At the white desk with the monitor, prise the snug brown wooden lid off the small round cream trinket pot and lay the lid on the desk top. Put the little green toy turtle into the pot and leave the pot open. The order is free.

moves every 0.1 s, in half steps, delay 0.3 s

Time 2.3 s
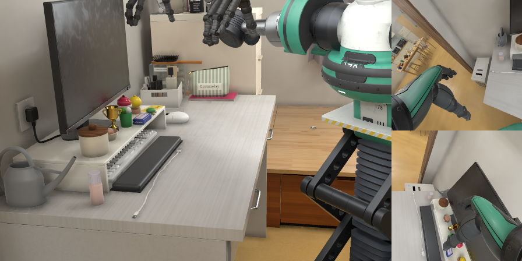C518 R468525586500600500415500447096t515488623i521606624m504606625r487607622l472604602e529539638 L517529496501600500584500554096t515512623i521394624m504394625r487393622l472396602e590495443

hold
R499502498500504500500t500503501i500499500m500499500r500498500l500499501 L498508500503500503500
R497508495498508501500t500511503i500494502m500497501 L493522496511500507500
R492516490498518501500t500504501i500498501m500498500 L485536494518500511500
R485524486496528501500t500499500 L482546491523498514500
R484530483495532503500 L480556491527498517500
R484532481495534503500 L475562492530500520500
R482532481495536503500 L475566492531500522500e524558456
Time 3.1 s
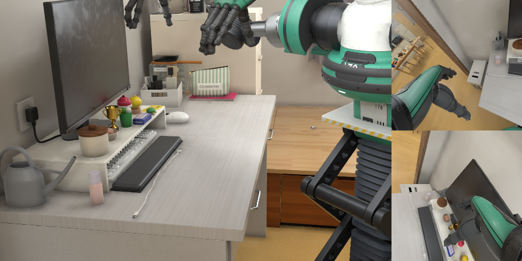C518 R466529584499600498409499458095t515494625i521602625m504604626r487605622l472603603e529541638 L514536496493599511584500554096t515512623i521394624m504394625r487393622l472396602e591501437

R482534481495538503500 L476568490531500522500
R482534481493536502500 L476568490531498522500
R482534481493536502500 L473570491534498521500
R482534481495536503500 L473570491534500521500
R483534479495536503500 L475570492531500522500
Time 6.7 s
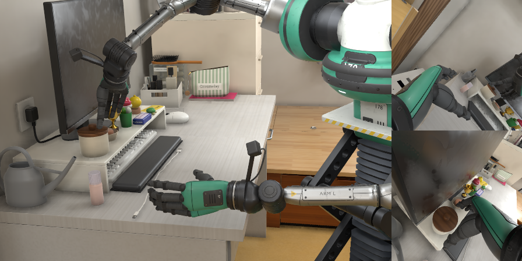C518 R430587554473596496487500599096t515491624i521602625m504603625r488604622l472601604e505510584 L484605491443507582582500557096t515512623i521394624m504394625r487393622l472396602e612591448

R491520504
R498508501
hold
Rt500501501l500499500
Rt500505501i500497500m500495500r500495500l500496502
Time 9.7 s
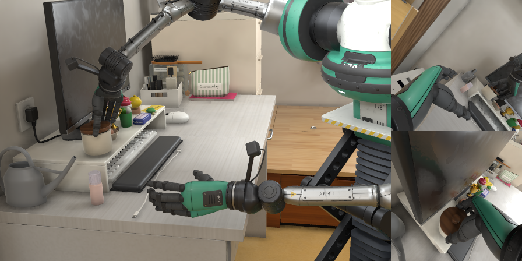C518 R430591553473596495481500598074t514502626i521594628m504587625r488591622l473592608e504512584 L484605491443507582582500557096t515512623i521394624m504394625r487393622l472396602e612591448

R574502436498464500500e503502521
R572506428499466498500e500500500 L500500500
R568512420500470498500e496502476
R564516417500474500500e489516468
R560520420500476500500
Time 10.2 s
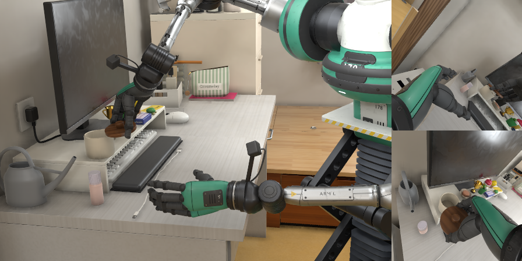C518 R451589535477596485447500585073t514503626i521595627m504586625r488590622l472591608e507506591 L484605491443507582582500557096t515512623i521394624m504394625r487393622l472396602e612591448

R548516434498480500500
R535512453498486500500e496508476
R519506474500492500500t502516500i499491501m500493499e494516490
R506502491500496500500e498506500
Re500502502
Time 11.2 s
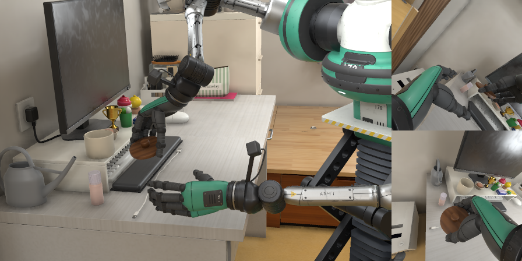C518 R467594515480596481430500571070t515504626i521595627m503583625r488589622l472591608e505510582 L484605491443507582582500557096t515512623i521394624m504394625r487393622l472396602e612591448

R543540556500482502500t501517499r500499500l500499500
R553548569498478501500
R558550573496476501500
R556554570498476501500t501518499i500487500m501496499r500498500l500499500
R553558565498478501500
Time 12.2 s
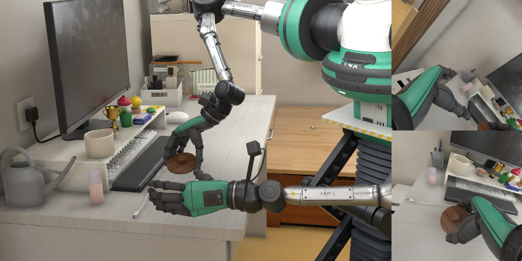C518 R487617541486595473412500547068t515505625i521594626m504580625r488585622l472587609e508518607 L484605491443507582582500557096t515512623i521394624m504394625r487393622l472396602e612591448

R500524500
R500514500t501509500i500493501m500498500
Rt500499500i500501500m500501500
Rr500502500l500501500
Rt500499500i500502500m500502500r500503500l500502500
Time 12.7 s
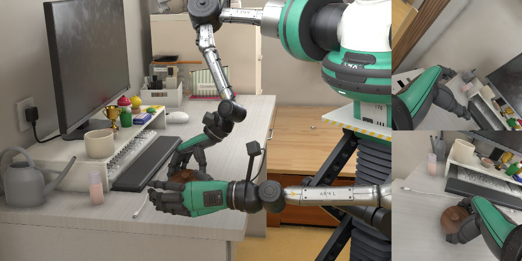C518 R487629542486595473411500546068t514504625i521594626m504580625r488583622l472586609e505524603 L484605491443507582582500557096t515512623i521394624m504394625r487393622l472396602e612591448

Rt500499500i500502500m500502500r500504500l501500500
Rt500497500i500503500m500504500r500505500l500504500
Rt500490500i500507499m500514500r500515500l500511496
Rt501489499i500507499m500520500r499523499l499515495
Rt501493499i500505499m500517500r499522498
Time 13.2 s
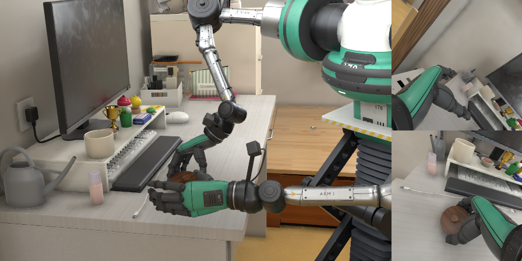C518 R488629542486595473411500546073t514502625i521597626m504582625r488585621l473587609e505524603 L484605491443507582582500557096t515512623i521394624m504394625r487393622l472396602e612591448

Rr499513498l500506497
Rt500499500i500499500r500499500l500501499
Rr500495502
R500494500i500499500r500494502l500499501
R500486500r500497501
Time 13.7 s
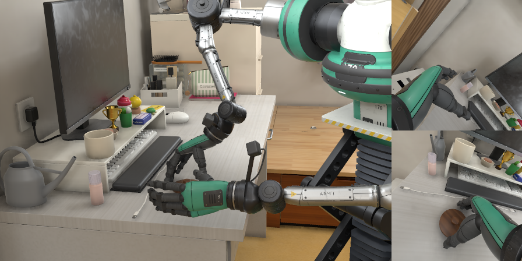C518 R487629542486595473411500546096t515491624i521604625m504603625r487610620l472602603e505524603 L484605491443507582582500557096t515512623i521394624m504394625r487393622l472396602e612591448

R500472500
R500460500l500501500
R502460500
R502470500
R500484500
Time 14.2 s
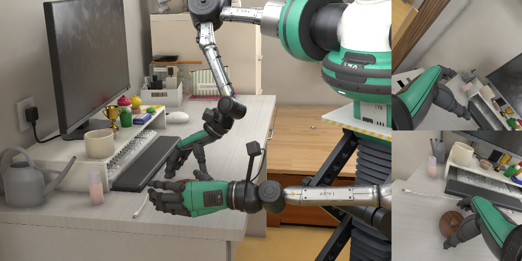C518 R487625542486595473411500546096t515490624i521603625m504603625r487604622l472601604e506523605 L484605491443507582582500557096t515512623i521394624m504394625r487393622l472396602e612591448

hold
hold
hold
hold
Rt500499500i501501500m501501500r500490501l500499500
Rt500498500i502502500m501502500r500466494l502478505
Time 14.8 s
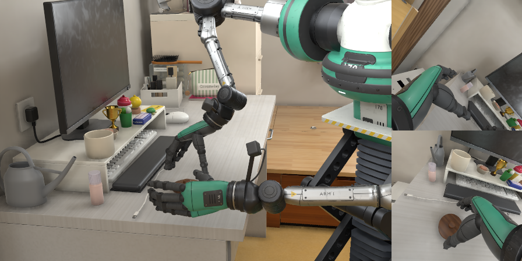C518 R487620542486595473411500546096t515490624i521603625m504603625r487604622l472601604e508520608 L484605491443507582582500557096t515512623i521394624m504394625r487393622l472396602e612591448

Rm502503500r502441469l506449494
Rt500498500i502501500r503448451l507441467
Rr502473452l503463453
Rr501494472l501488465
Rl500501483
hold
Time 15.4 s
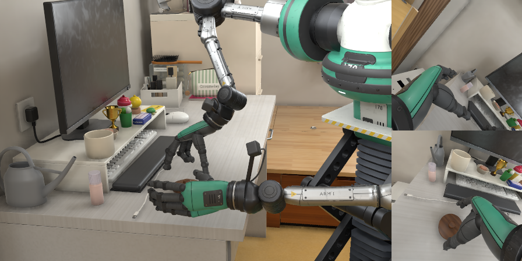C518 R487620542486595473411500546096t515488623i523605625m506606625r490541584l478541588e508520608 L484605491443507582582500557096t515512623i521394624m504394625r487393622l472396602e612591448

R498494508500504500500t500506501i500495501m500494500r500500499l501501496
R495488521500510500500t500511501i500489501m500488500l501500498
R489476545500518498500t500512501i500487501m500488500e524492545
R485464568500528498500t500513500i500489500m500488500
R481456582502534499500t500513500i500489500m500488500
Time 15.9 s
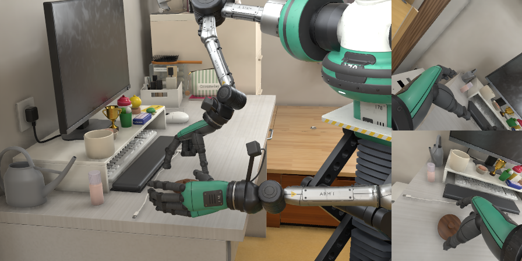C518 R487619543485595473412500548096t515491624i524602625m506603625r490540566l478539560e508520609 L484605491443507582582500557096t515512623i521394624m504394625r487393622l472396602e612591448

R478456587503536497500t500511500i500490500m500489500
R476458585503536497500t500508500i500497500m500497500r500500499l500500499
R480464578500534498500t500502500i500499500m501499500r500501500
R480466578502534499500t500501500i500499500m500499500r500501500e585628563
R480466588503536497500t501509499i499494499m500493499r500500499l500500499e579612539
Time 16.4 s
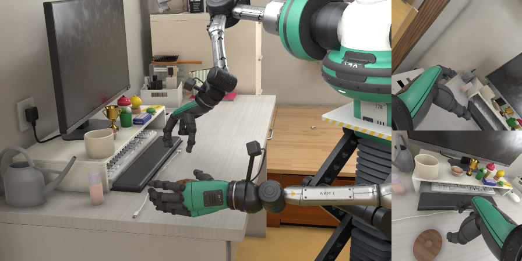C518 R482608563481596479429501570059t515510624i524584626m506584625r490540566l479539560e520523628 L484605491443507582582500557096t515512623i521394624m504394625r487393622l472396602e612591448

R477466597505538497500t500501500i500498500m500497500r500499500l500500501
R476468601505538497500i500499500
R476468601505540497500r500500501
R476470603505540497500
R476470603505540497500t500499500e517510504
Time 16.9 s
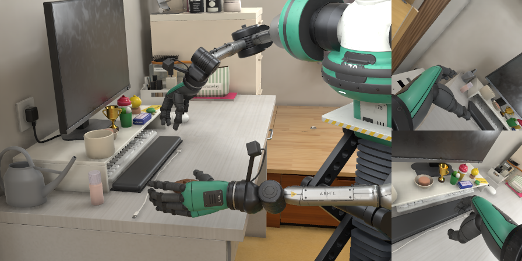C518 R476599586478597486454502589050t515516624i523581625m506580625r490540566l478539559e541550643 L484605491443507582582500557096t515512623i521394624m504394625r487393622l472396602e612591448

R476470601503538497500e510502502
R476472601503536497500e504500501
R474478601504534499500e502500500
R473488598504530499500e500496502
R472500594502520499500
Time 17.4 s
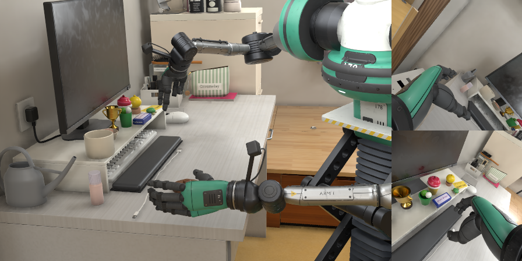C518 R470591613478598495487502599054t515512624i524581625m506581625r490540566l478539560e548557644 L484605491443507582582500557096t515512623i521394624m504394625r487393622l472396602e612591448

R472512592502512499500
R471520588
R474524578504504501500
R480522561e503496503
R486514540501500502500e503494503
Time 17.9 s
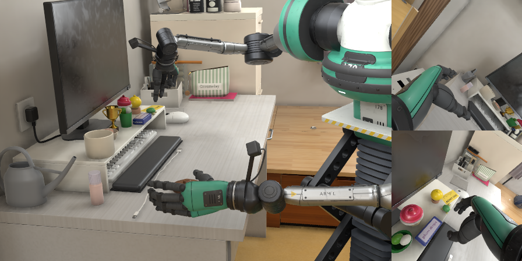C518 R463591638480598500507501600054t515512624i524581625m506581625r490540566l478539560e549557644 L484605491443507582582500557096t515512623i521394624m504394625r487393622l472396602e612591448

R493504521
hold
hold
hold
R498510501500506500500
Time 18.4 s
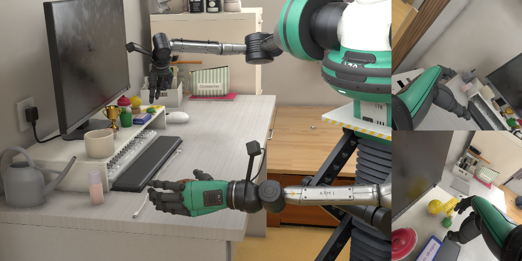C518 R459595649479598501507500600054t515512624i524581625m506581625r490540566l478539560e550557645 L484605491443507582582500557096t515512623i521394624m504394625r487393622l472396602e612591448

R495520503500510500500
R493530504500512500500
R493536504500514500500
R493536502500510500500
R494528500
R496524501
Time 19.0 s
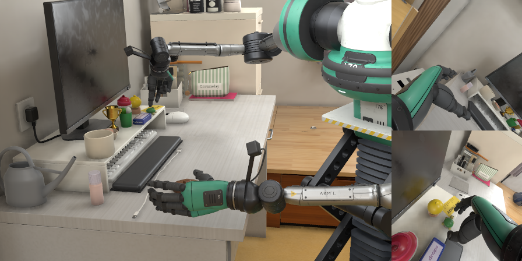C518 R457600650480598503515500599054t515512624i524581625m506581625r490540566l478539560e547557644 L484605491443507582582500557096t515512623i521394624m504394625r487393622l472396602e612591448

R496520501e496494501
hold
R500508500
Rm500501501
hold
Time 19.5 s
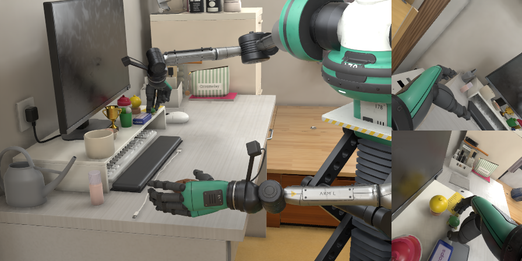C518 R456606651479598504518500598054t515512624i524581625m506581625r490540566l478539560e545556643 L484605491443507582582500557096t515512623i521394624m504394625r487393622l472396602e612591448

R500506500t500503500i500497500m500498501
R500502500t500505500i500495500m500496501
R500498500t500505500i500495500
Rt500504500i500495500m500495500
Rt500504500i500495500m500495500
Rt500504500i500495500m500495500
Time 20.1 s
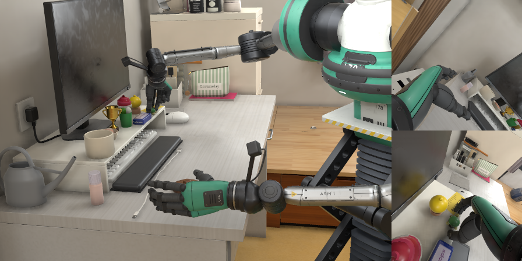C518 R456606651480598504518500598048t515515624i524578626m507579625r490540566l478539560e545555643 L484605491443507582582500557096t515512623i521394624m504394625r487393622l472396602e612591448

Rt500504500i500495500m500495500
Rt500504500i500495500m500495500
Rt500504500i500495500m500495500
Rt500504500i500494500m500495500
R500498500t500499500i500494500m499500500
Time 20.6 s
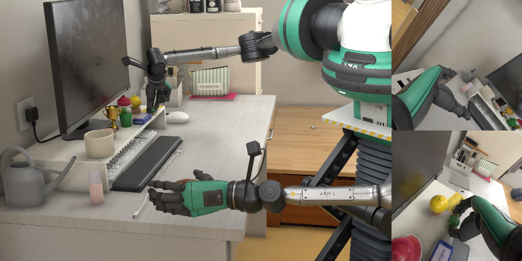C518 R456606651480598504518500598035t515521624i524571626m507572625r490540566l478539560e545556644 L484605491443507582582500557096t515512623i521394624m504394625r487393622l472396602e612591448

R500496500t500503500i500499500m500499500
R500494500t500509498i499498499m500497499r500500498l501500498
R502490499t501515497i499495498m500493498r500500497l501500497
R504486499t501515497i499493498m500492498
R504484499r500500497l501500497
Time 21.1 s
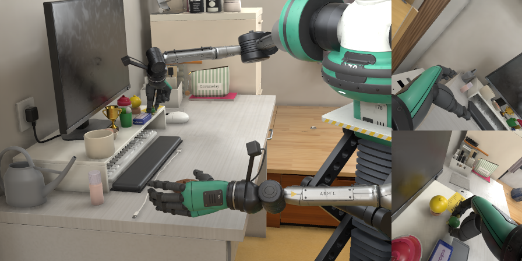C518 R456606651479598503518500598029t515523625i524565626m506569625r490540566l478539560e545556644 L484605491443507582582500557096t515512623i521394624m504394625r487393622l472396602e612591448

R504484501i499493498r500500497
Rt500508498i500495499m500495499l501501497
Rr500500497
Rl500500498
Ri499496499r500501497l500500498
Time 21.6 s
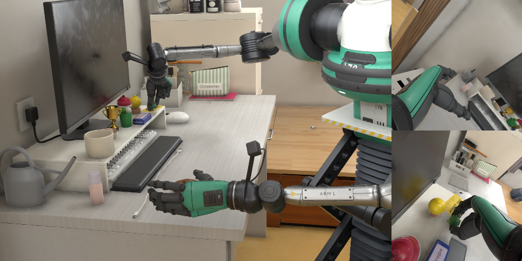C518 R457602651479598503518500598023t516527624i524564625m506567625r490540561l479539555e546556644 L484605491443507582582500557096t515512623i521394624m504394625r487393622l472396602e612591448

R500496498
R505484497
R510470492r500501498l500501499
R505462464502496500500
R495460431501490502500
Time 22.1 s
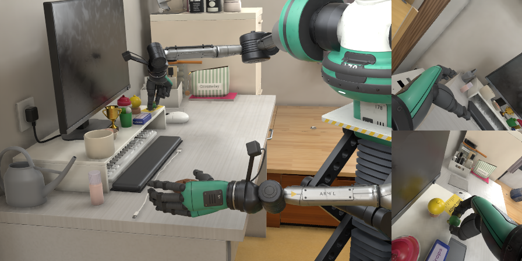C518 R457602650480598503518500598023t515527624i524563625m506567625r490540558l479540553e546556644 L484605491443507582582500557096t515512623i521394624m504394625r487393622l472396602e612591448

R488466408501486502500r499501499l500501499e470474495
R485476399502486500500t501510498m500495498e459460492
R479478396502484500500t501512497i499495499m500494498r499502499e450448487
R479480396500484502500t501513496i499494498m499493497e446434484
R479480398500486502500e442410477
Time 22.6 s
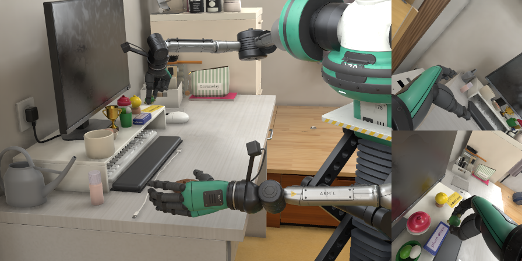C518 R456593635478597503511499599023t515527624i524563625m506567625r490542556l478541551e544554643 L484605491443507582582500557096t515512623i521394624m504394625r487393622l472396602e612591448

R477482397500486502500t501514496i499493498m500492497e436384461
R474484400500488500500e436376444
R474488400500490500500
R470492399500492500500
R468494399498492500500
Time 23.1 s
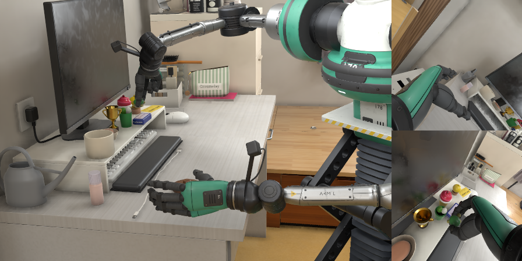C518 R450588607475597502498497600022t515527624i524563625m506566625r490543556l478542551e528532637 L484605491443507582582500557096t515512623i521394624m504394625r487393622l472396602e612591448

R466496400498492500500
R466496400500494502500
R466498400500494502500
R466498400500494502500
R465498404500494502500
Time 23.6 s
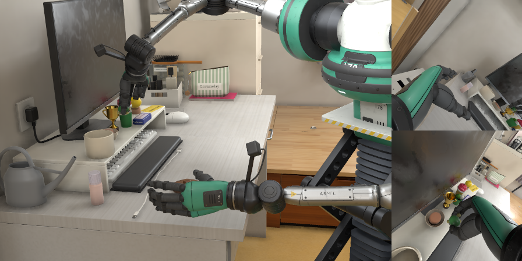C518 R441587578475597501490496599022t515527624i524563625m507566625r490543556l478542551e511511609 L484605491443507582582500557096t515512623i521394624m504394625r487393622l472396602e612591448

R467498409
R477498430500496500500
R485498455500496500500
R492498482
R497498495t501510498i499495499m499495499
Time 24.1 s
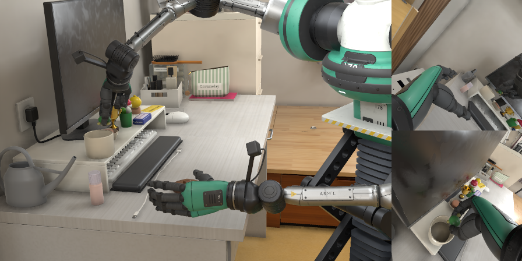C518 R433587553474597500486496599022t515527624i524563625m507566625r490543556l478542551e504512585 L484605491443507582582500557096t515512623i521394624m504394625r487393622l472396602e612591448

hold
R500500500
R500502500m500494498
R498510501
R493520502
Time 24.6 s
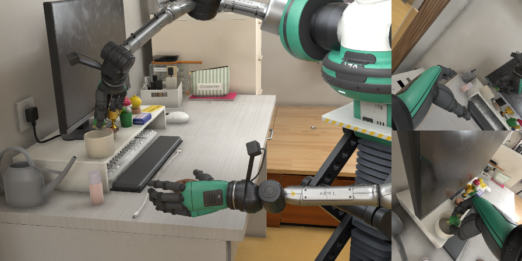C518 R432587550474597500485496599023t516527624i524563625m506566625r490543556l478542551e504512583 L484605491443507582582500557096t515512623i521394624m504394625r487393622l472396602e612591448

R493530502
R496532501
R498528500
R500522500t500508498i500496499m500496498
R502512500t500503500i500499500m500499500
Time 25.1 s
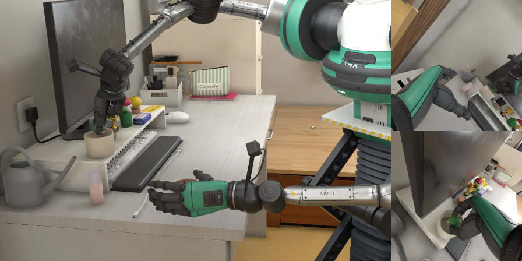C518 R431593550474597500485496599023t516527624i524563625m506566625r490543556l478542551e503515581 L484605491443507582582500557096t515512623i521394624m504394625r487393622l472396602e612591448

R502506500t500499500i500501500m500501500
Rt500499500i500502500m500501500
Rt500498500i500502500m500502500
Rt500497500i500503500m500504501
Rt500494500i500506500m500506501r500499501l500499501
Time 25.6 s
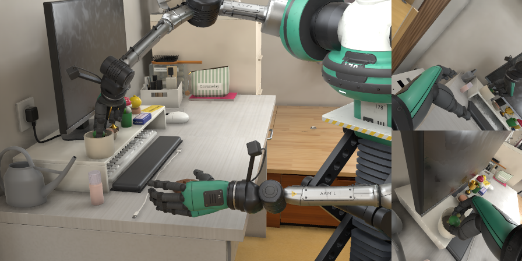C518 R431595550474597500485496599025t516526624i524564626m506566625r490543556l478542551e503517580 L484605491443507582582500557096t515512623i521394624m504394625r487393622l472396602e612591448

Rt499493500i500506500m500507501r500499502
Rt499492501m500508501r500498506l501498505
Rt499491501m500509501r500499504l501499504
Rt498489501i500502500m500510502r501497504l501498504
R500500500t498484501i500505500m500515502r500499505l501499503
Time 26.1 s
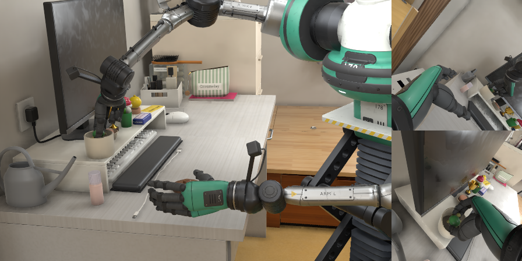C518 R431595550474597500485496599029t516525624i524571626m506567624r490542557l478541552e503517580 L484605491443507582582500557096t515512623i521394624m504394625r487393622l472396602e612591448

R500496500t498483501m500516502
R502494500t499482500m500517501
R502490500i499500500m499514502l500500501
R500486498t501479500i500503500m499517502r500500501l500500501
R500480500t502478500i500504500m499518502
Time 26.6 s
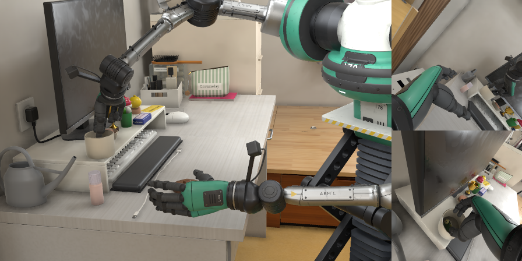C518 R431594551474597500485496599037t513522624i524576626m507573624r490540565l479539558e503516580 L484605491443507582582500557096t515512623i521394624m504394625r487393622l472396602e612591448

R500478500t503477500m500519502l500501501
R502480500t503476499i500505500m500521502
Rt504475499m500522502
R500494500t504473499i501505500m500523502
Rt502487501i501503500m501511502
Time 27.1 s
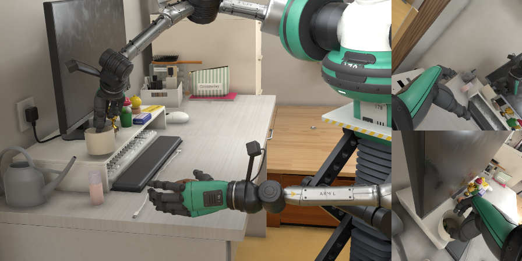C518 R431590550474597500485496599039t513521623i523576625m506573623r490540566l479539559e503514581 L484605491443507582582500557096t515512623i521394624m504394625r487393622l472396602e612591448

Rt501492501i500502500m501507502
Rt501493501m500506502
Rt501494501
Rt501497501i500499500m500503501
R502498500t502501500i500496500m500502501r500500497l500500497
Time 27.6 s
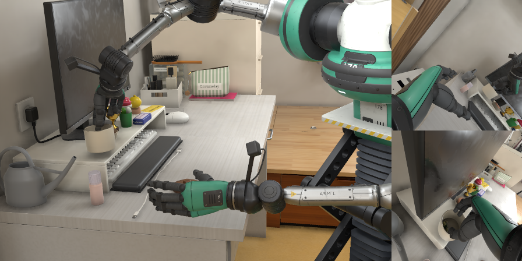C518 R430589550474597500485496599039t514521623i524577625m506573624r490540566l478539559e504514581 L484605491443507582582500557096t515512623i521394624m504394625r487393622l472396602e612591448

Rt501500500i500497500m500503501l501500497
Rt500496500i500501500m500503500r500500501l500500501
Rt500494500m500503500r500500502l500500502
Rm500503500l500500502
R504500499498500501500t500495500i500504500m500504500
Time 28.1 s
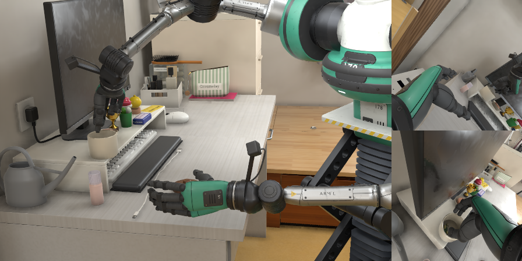C518 R431589550474597500485496599039t515521624i523575625m506575625r490540564l479539557e504514582 L484605491443507582582500557096t515512623i521394624m504394625r487393622l472396602e612591448

R508502500t500491500i500509500m500509500
R512502501496500501500t500486500i500514500m500514500
R515504500496500501500t500483500i500517500m500517500
R513502499496500501500t500482500i500516500m500518500
Rt500487499i500509500m500513500
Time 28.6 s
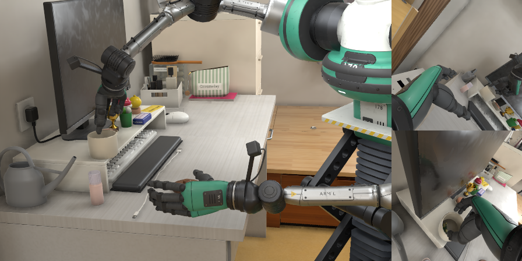C518 R432589550473596498485498599058t515511624i523583625m506583625r490540566l478539559e504513583 L484605491443507582582500557096t515512623i521394624m504394625r487393622l472396602e612591448

Rt500493499
Ri500503500
hold
hold
hold
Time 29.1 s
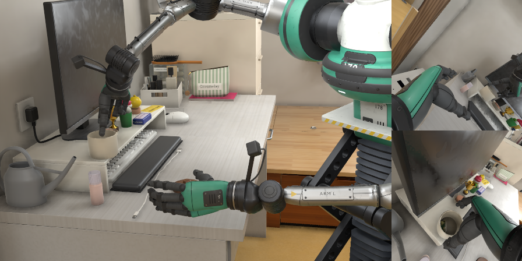C518 R434590550473596496485500599096t515490623i524602625m506604625r490540566l478539559e504512585 L484605491443507582582500557096t515512623i521394624m504394625r487393622l472396602e612591448

R500514502t500502501i500498500m500498500
R500526502
R500532500i500499500
R498530500
R500518502
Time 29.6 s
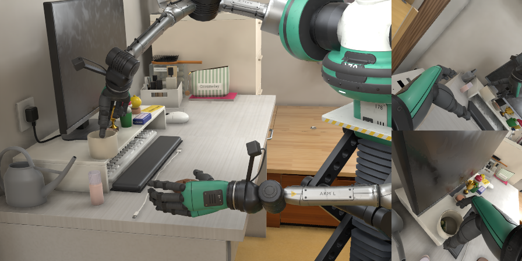C518 R434593550473596496485500599096t515491624i523602625m506603625r490540566l478539559e504514585 L484605491443507582582500557096t515512623i521394624m504394625r487393622l472396602e612591448

hold
R502500500
R500500500t500503500i500496500m500497500
Rt500505500i500494500m500495500
Rm500495500
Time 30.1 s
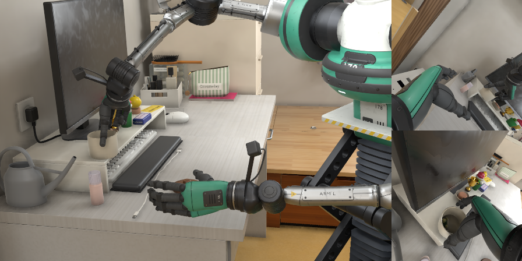C518 R433597550473596496485500599096t515492624i524602625m506603625r490540566l478539559e503516584 L484605491443507582582500557096t515512623i521394624m504394625r487393622l472396602e612591448

Rt500504500i500495500m500495500
Rt500505500i500494500m500495500
Rt500505500i500494500m500495500
Rt500505500i500494500m500495500
Rt500505500i500494500m500495500
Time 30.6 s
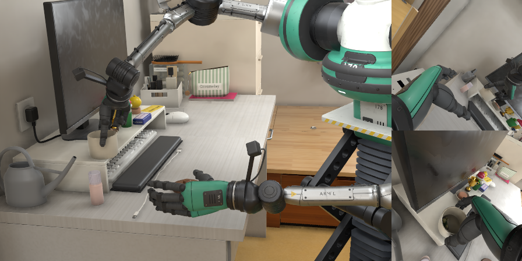C518 R433597550473596496485500599083t515497624i523595625m506596625r490540566l478539559e503516584 L484605491443507582582500557096t515512623i521394624m504394625r487393622l472396602e612591448

Rt500505500i500499500m500495500
Rt500499500m500495500
Rt500501500i500498500m501500500
Rt500509501i500494501m500497500r500501499
Rt501518500i500491500m500494499r500500497l500500497
Rt501524499i499489500m500490499l501500497
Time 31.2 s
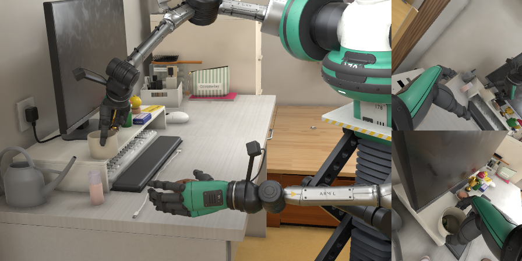C518 R433597550473596496485500599073t515502624i524590625m506589625r490540566l478539559e503516584 L484605491443507582582500557096t515512623i521394624m504394625r487393622l472396602e612591448

Ri499489500r500500497
Ri499488500m500490499r500500497l501501498
Rl501501498
Rr500500497l500500498
Rt502521499r500501497l500500498
hold
R497492503r500501497l500501498
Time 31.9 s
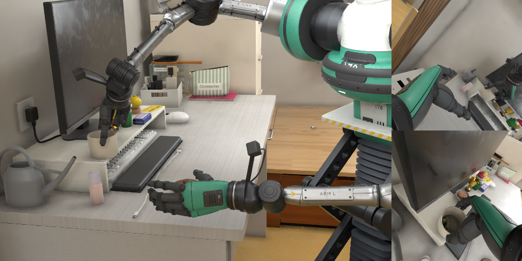C518 R433597550473596496485500599069t515504625i524589625m506588625r490540561l479540555e503516584 L484605491443507582582500557096t515512623i521394624m504394625r487393622l472396602e612591448

R494488507
R487488511
R483494516r500501499l500501499
R481498516
R484502514
